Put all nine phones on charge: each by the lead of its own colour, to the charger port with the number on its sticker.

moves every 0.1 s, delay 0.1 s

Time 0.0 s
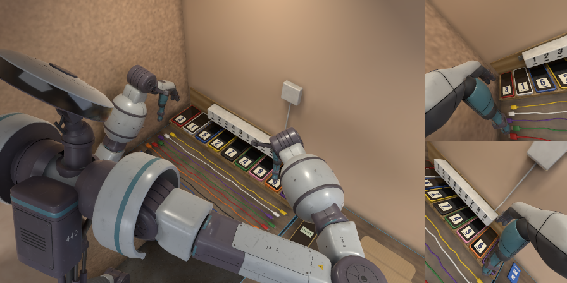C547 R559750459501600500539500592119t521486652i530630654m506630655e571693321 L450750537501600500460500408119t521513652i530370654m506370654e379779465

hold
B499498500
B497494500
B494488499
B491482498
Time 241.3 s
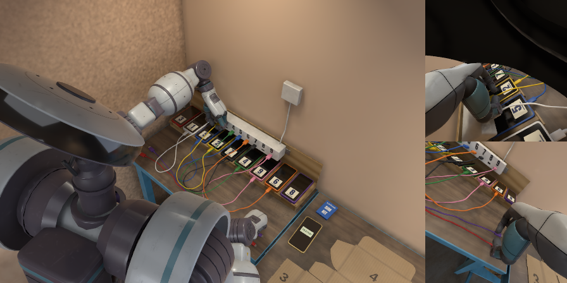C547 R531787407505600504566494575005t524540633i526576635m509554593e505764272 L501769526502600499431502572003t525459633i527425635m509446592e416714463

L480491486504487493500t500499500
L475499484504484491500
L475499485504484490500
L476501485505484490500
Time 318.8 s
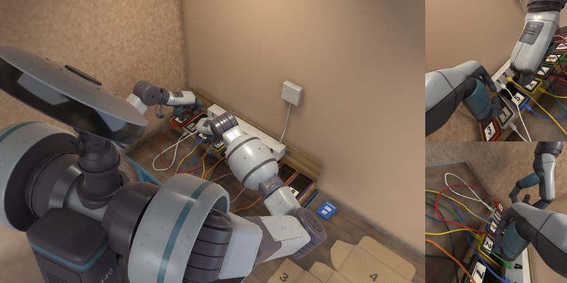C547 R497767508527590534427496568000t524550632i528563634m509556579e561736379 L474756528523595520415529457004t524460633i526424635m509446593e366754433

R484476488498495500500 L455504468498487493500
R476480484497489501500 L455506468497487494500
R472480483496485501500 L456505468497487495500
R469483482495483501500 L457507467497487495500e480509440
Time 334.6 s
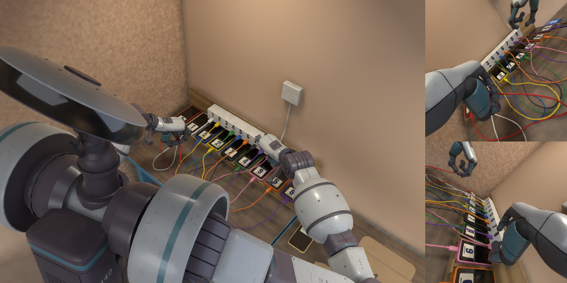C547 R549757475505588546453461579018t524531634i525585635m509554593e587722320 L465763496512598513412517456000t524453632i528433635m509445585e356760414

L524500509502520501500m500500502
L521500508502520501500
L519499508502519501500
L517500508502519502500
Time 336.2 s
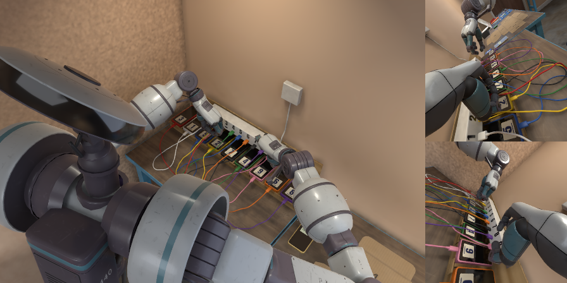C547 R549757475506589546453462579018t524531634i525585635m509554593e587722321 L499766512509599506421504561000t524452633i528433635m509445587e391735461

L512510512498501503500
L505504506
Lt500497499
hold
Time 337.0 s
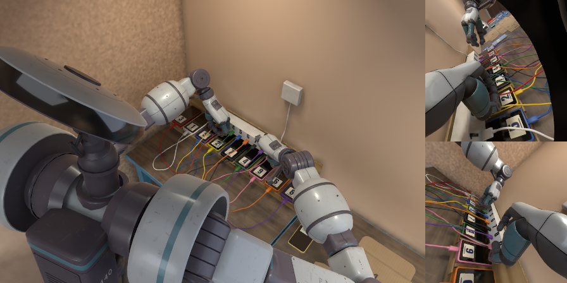C547 R549757475505589546453461579018t524531634i525585635m509554593e587722320 L504771517503600500423502564000t524452633i528433635m509445587e402730465

Lt501495498m500500497
Lt500497499i500504498
hold
L500500500499500500500
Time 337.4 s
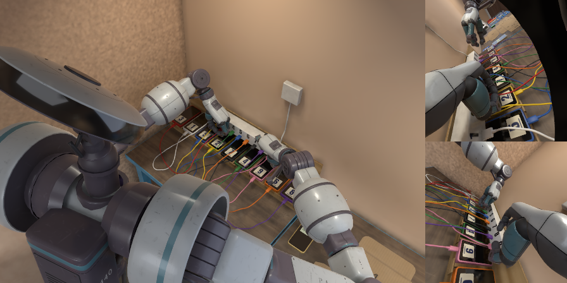C547 R549757475505589546453461579018t524531634i525585635m509554593e587722320 L504771517503600500423502564000t524452633i528433636m509445583e402730465

L500500501498499501500
L501500502497498503500i501504498m500500502
L501500502496498503500
L501499501496498502500
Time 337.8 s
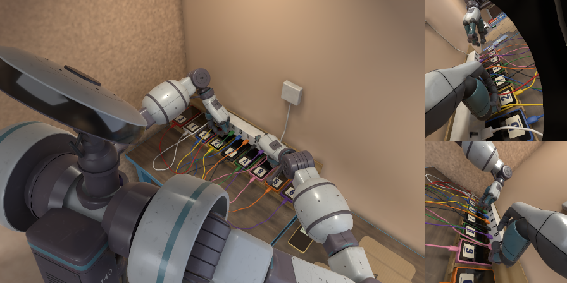C547 R549757475505589546453461579018t524531634i525585635m509554593e587722320 L504771518501600498422502562000t524452633i528433636m509445583e404729465

L501499501
hold
L500500500
L499500500500500501500
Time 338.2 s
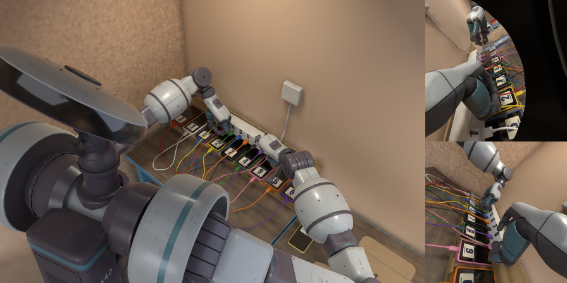C547 R549757475505589546453461579018t524531634i525585635m509554593e587722321 L504771518500600494421503561000t524452633i528434636m509445585e405728466

hold
hold
hold
L501501500
L502502500
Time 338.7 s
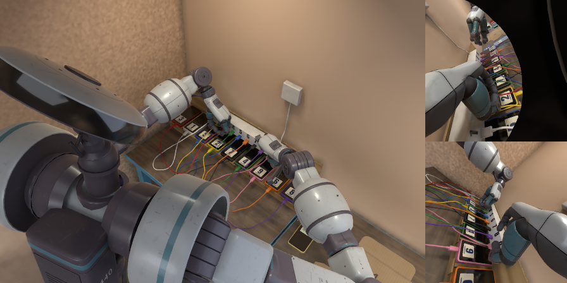C547 R549757475505589546453461579018t524531634i525585635m509554593e587722320 L504771518499600494421502561000t524452633i528434636m509445585e406727466

L502502500
L501501501
L501501501
hold
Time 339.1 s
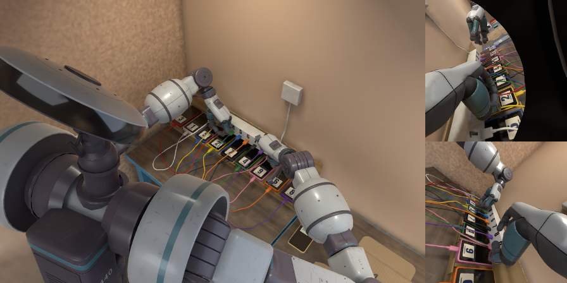C547 R549757475505589546453461579018t524531634i525585635m509554593e587722320 L505771518499600494421503561000t524452633i528434636m509445585e406727466

L501500500
L500499501
L500498502
hold
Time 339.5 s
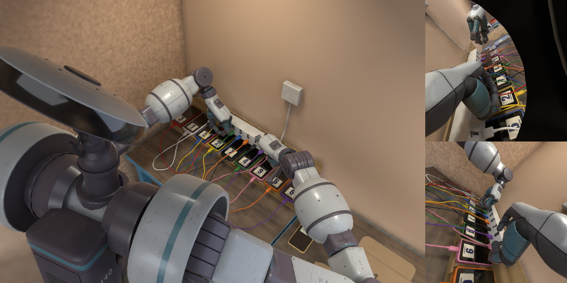C547 R549757475505589546453461579018t524531634i525585635m509554593e587722320 L505771518499600494421502561000t524452633i528434636m509445585e407727466

hold
L501501500
L502502500
hold
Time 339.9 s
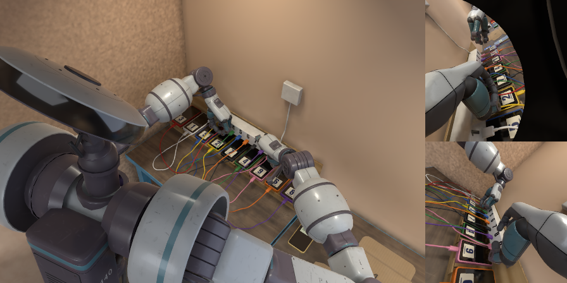C547 R549757475505589546453461579018t524531634i525585635m509554593e587722320 L505771519499600494421503561000t524452633i528434636m509445585e407727466

L501500501t500496498i500505497
L501499502t500497499i500504498
L502499502i501504498m500500501
L503499503t500496498
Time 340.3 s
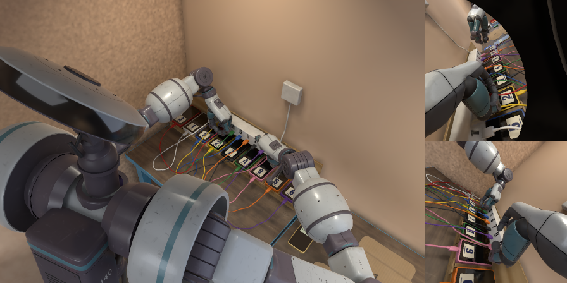C547 R549757475505589546453461579018t524531634i525585635m509554593e587722321 L505771519499600494421502561000t524452633i528434636m509445585e407727466

Lt500495498i501505497
Lt500494497
Li501506496
Lt500493497i501507496
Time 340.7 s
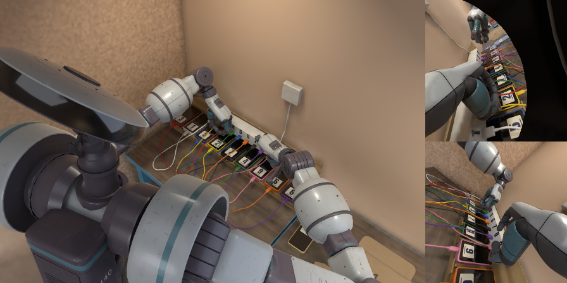C547 R549757475505588546453461579018t524531634i525585635m509554593e587722320 L505771519499600494421502561000t525452633i528434636m509445585e408727466

hold
Lt500492496i501508495m500500499
hold
L501499501t501491496i502509495
L500499500
L501500500t501490495i502510494m500500498
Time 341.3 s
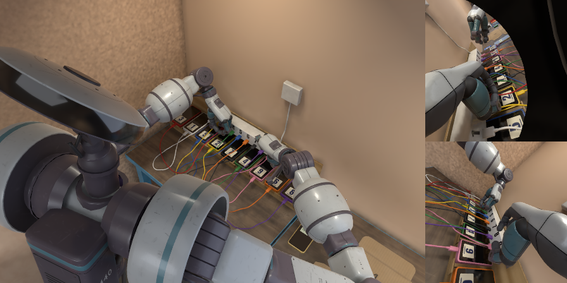C547 R549757475505588546453461579018t524531634i525585635m509554593e587722320 L505771519499600494421502561000t525452633i528434636m509445585e407727466

L501500499
L501500499t501489494i502511493m500500498
L501500500t501488494i503512493m500499498
Lt501491496i502509495m500499497
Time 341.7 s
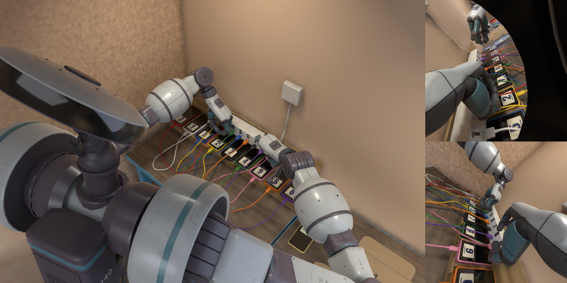C547 R549757475505589546453461579018t524531634i525585635m509554593e587722320 L506771518499600494421502561000t525452633i528434636m509445582e407727466

L501499500t500493497i499507496m500499497
L500499501t499493496
L501499502t501494497
L503499504m500501502
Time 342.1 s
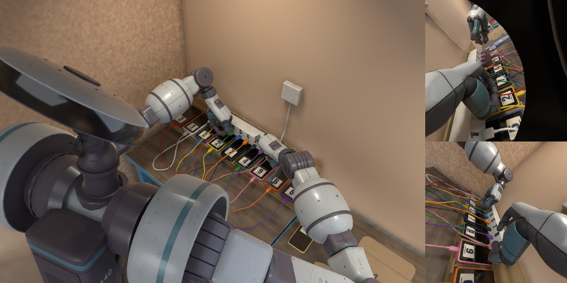C547 R549757475505588546453461579018t524531634i525585635m509554593e587722321 L505771518499600494421502561000t523451633i528434637m509444579e407727466

Lt502493496
Lt502494497i501506496m500501503
Lm500500503
Lt502493497i502507496m500500503
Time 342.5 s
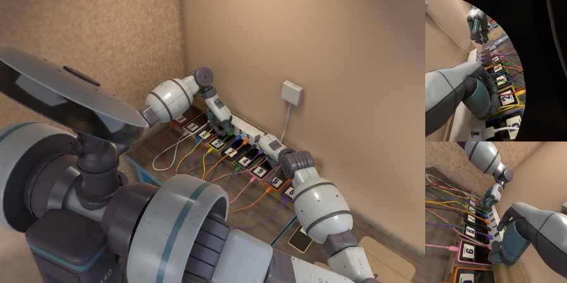C547 R549757475505588546453461579018t524531634i525585635m509554593e587722321 L505771518499600494421502561000t523452634i528435636m509445582e407727466

Lt502492496i502507495
Li502508495
hold
L503499502500500499500t501491495i500509494
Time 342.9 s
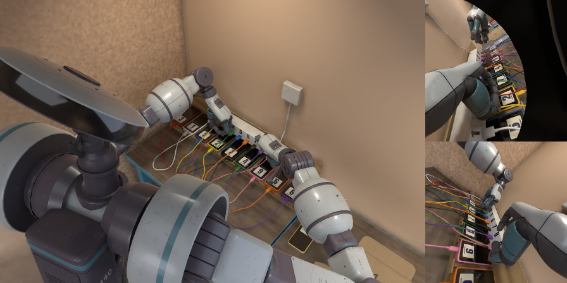C547 R549757475505588546453461579018t524531634i525585635m509554593e587722321 L505771519499600494421502561000t524452634i529435636m509445584e407727466

L501500500502501498500
L498500499503502497500
L496500498504502497500t502489495m500500499
L495501497503502498500i502510493
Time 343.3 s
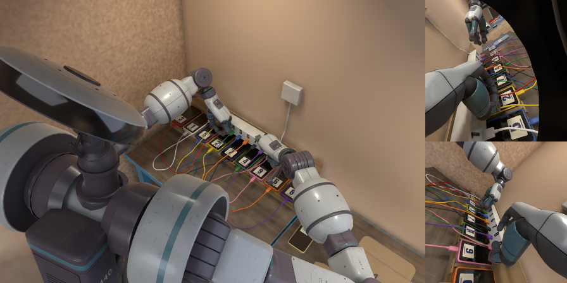C547 R549757475505588546453461579018t524531634i525585635m509554593e587722320 L505771518502600497422503563000t523452634i528435636m509445584e406728466

L496501497502501499500t502490495i502509494m500500497
Lt502492496i502508495m500500497
Lm500500497
Lm500499497
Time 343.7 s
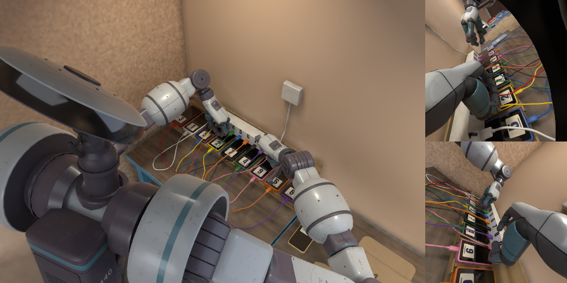C547 R549757475505589546453461579018t524531634i525585635m509554593e587722320 L504772517503600500423502564000t523452634i528435636m509445581e402730465

hold
hold
hold
L501499501498497501500
L502498502495495503500
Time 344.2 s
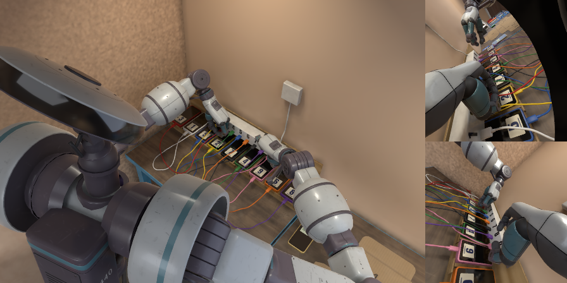C547 R549757475505589546453461579018t524531634i525585635m509554593e587722320 L504772517503600500423502564000t524452634i528435636m509444579e403730465

L502498503494494504500
L502498503495495504500
hold
hold
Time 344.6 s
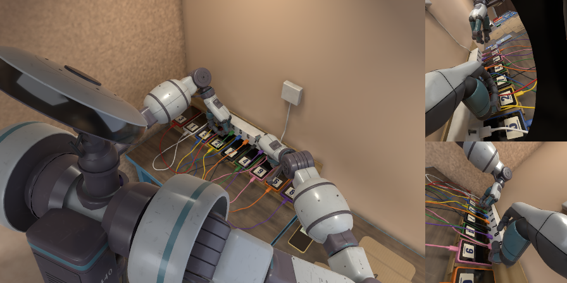C547 R549757475505589546453461579018t524531634i525585635m509554593e587722320 L504771518498600493418503557000t524452634i528435636m509444579e406728466

hold
hold
hold
hold
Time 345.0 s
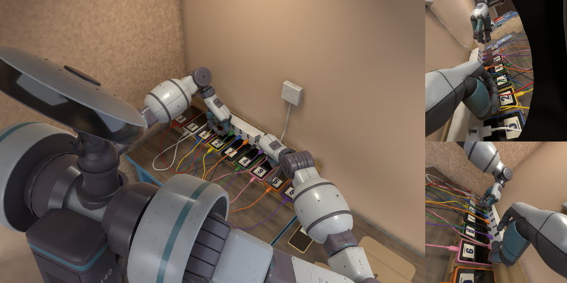C547 R549757475505589546453461579018t524531634i525585635m509554593e587722320 L504771518498600492418503557000t524452634i528435636m509444579e406728466

hold
L501499500
L502500501
hold
L501501501
L501499501
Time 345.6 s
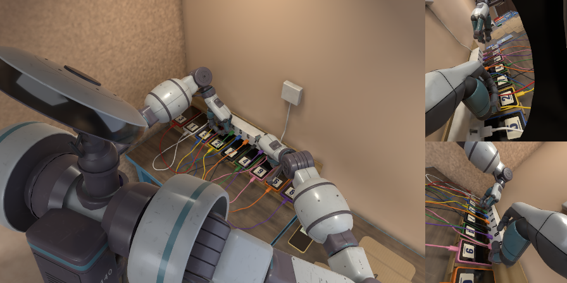C547 R549757475505589546453461579018t524531634i525585635m509554593e587722320 L505771518498600492418503557000t524452634i528435636m509444579e407727466

hold
L501499501t502491496
L500500502t502490495i501510494
L501500502t502488494i502511493
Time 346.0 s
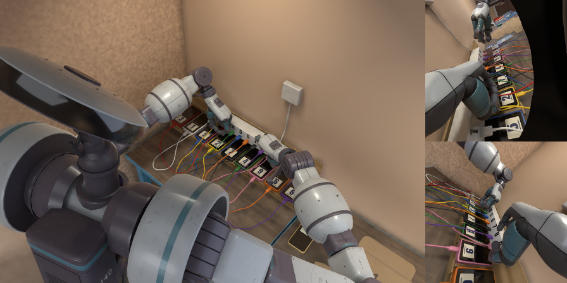C547 R549757475505589546453461579018t524531634i525585635m509554593e587722321 L505771519498600492418502557000t524452634i528435636m509444579e407727466

Lt503487493i503513492
Li501512492
L501499501t501487493i499512492
L503497503t504485492i503514490
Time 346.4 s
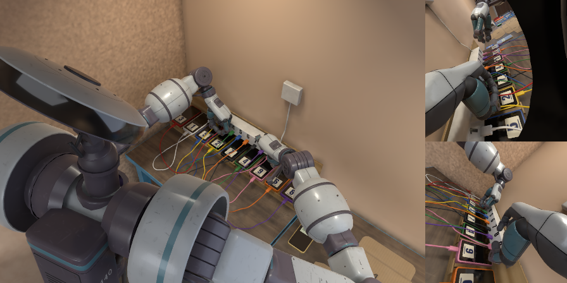C547 R549757475505589546453461579018t524531634i525585635m509554593e587722321 L505771519497600492418502557000t522451634i527435637m509444579e407727466

L504499503t504484491i504515489
L505500503i503515489
L505499504
hold
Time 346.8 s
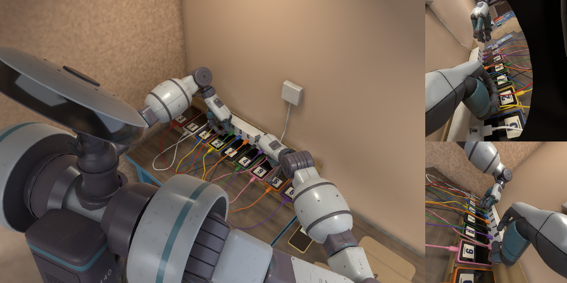C547 R549757475505588546453461579018t524531634i525585635m509554593e587722321 L505771519497600492418502557000t523451634i528435637m509444579e407727466

hold
hold
L503498502498500501500
L502497500
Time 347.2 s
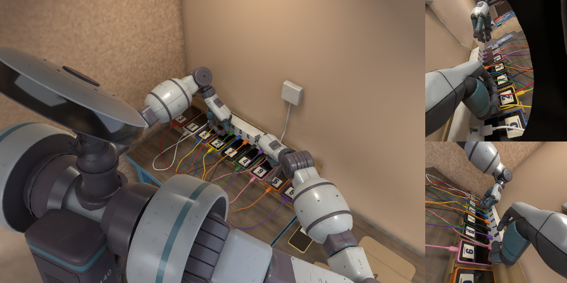C547 R549757475505588546453461579018t524531634i525585635m509554593e587722321 L505771519498600492418502557000t523451634i529435637m509444579e407727466

L501498500499501500500
L500500501501503499500
L500500501502504499500
L500500501502504499500
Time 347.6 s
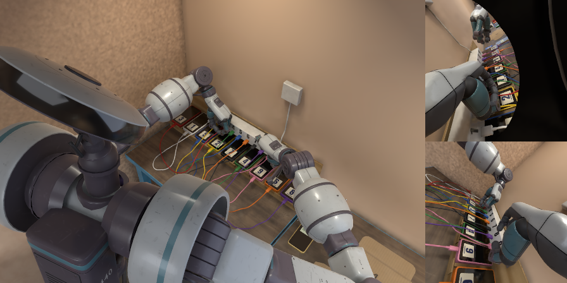C547 R549757475505589546453461579018t524531634i525585635m509554593e587722320 L504771519497600492420503559000t523451634i528435637m509444579e407727467

L501500501
hold
hold
L502499501
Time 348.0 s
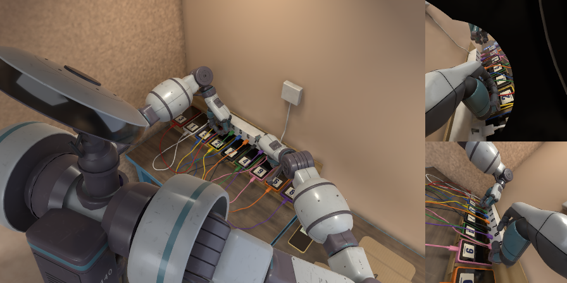C547 R549757475505589546453461579018t524531634i525585635m509554593e587722320 L504771519498600493421502562000t523451634i528435637m509444579e408726467

L501499502
hold
L502499502
L503500502
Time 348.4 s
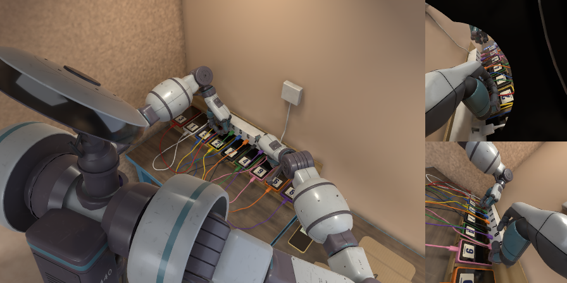C547 R549757475505589546453461579018t524531634i525585635m509554593e587722320 L504771519498600493421502562000t523451634i528435637m509444579e408726467

L503499502
hold
L504499503
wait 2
L504499504
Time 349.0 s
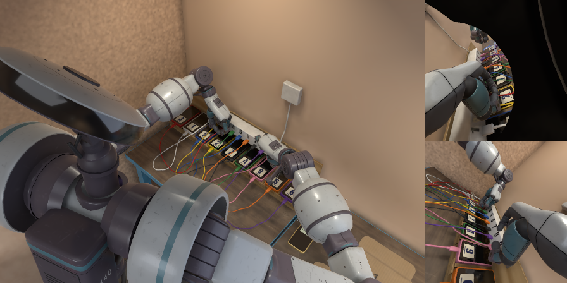C547 R549757475505588546453461579018t524531634i525585635m509554593e587722321 L504771519498600493421502562000t523451634i529435637m509444579e408726467

hold
hold
L504498501499498500500
L502498499498497501500
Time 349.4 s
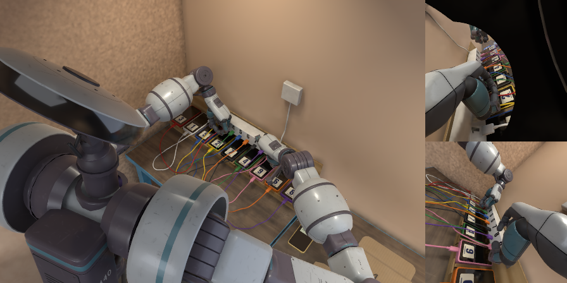C547 R549757475505588546453461579018t524531634i525585635m509554593e587722320 L504771519498600493421502562000t523451634i529435637m509444579e408726467

L502498498
L501499498499499500500
L501499498
hold
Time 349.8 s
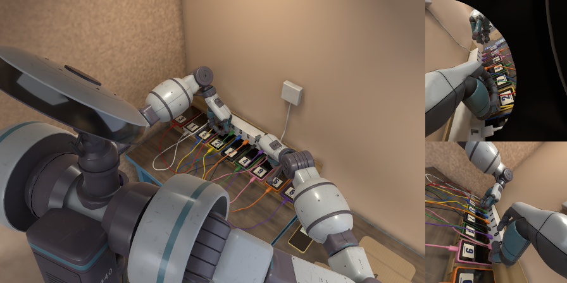C547 R549757475505589546453461579018t524531634i525585635m509554593e587722320 L505771519497600492420503559000t523451634i528435637m509444579e408727466

L501500500t503487493i502512492
L501500501t502491496i501508495m500500499
L502499501t502492496
Lt503490495i502509494
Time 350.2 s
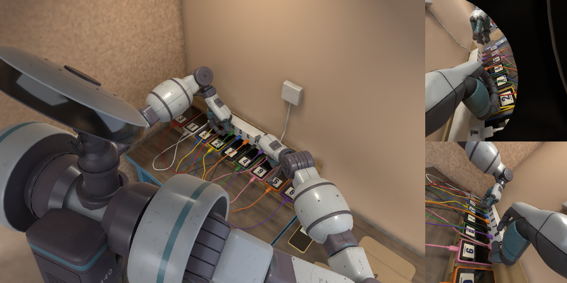C547 R549757475505589546453461579018t524531634i525585635m509554593e587722320 L505771518497600491419503559000t523451634i528435637m509444578e408727466

L502499502t503489494i502511493
L502500502t503487493i502512492m500500501
L502500502t503486492i503513491
L502499503t503484491i502515490
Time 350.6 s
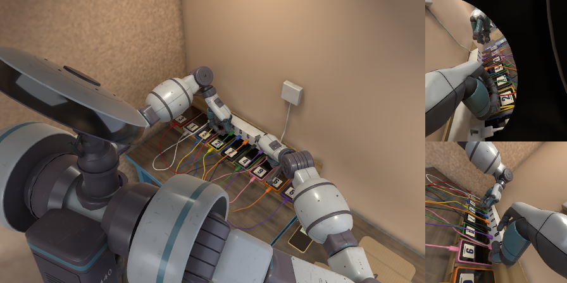C547 R549757475505589546453461579018t524531634i525585635m509554593e587722320 L505771518497600491419503559000t523451634i529435637m509444578e408726466

Lt502486492i501513491
L503498503t504484492i503515490
Lt504484491i503515489
hold
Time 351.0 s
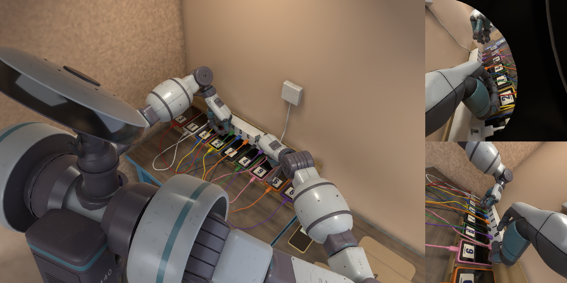C547 R549757475505588546453461579018t524531634i525585635m509554593e587722321 L505771519497600491419503559000t523451634i528435637m509444579e408726467

hold
L503498502
L502498501
L500498500500499500500
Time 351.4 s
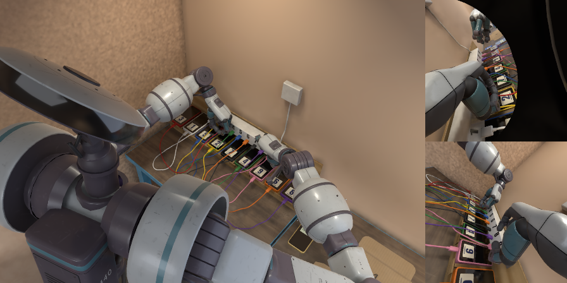C547 R549757475505588546453461579018t524531634i525585635m509554593e587722320 L505771519497600492420503559000t523451634i528435637m509444579e408726466

L500498500499498501500
L500499500
L500499500500499500500t504485492i503514490
Lt504483491i504516489
